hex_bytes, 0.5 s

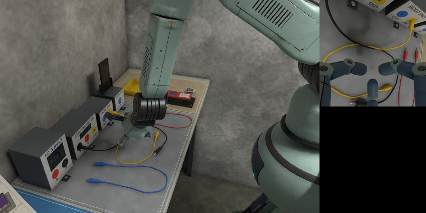R -102 550 676, -30 79 53, 59 -28 76, 22, tips 0 -19 133, 16 9 133, -17 9 132. Base. Camera 625, 0 54 84, 100 0 0

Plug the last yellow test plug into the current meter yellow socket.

68BA2A80F5F765AB8AD7D800800800800800800800800800800800800
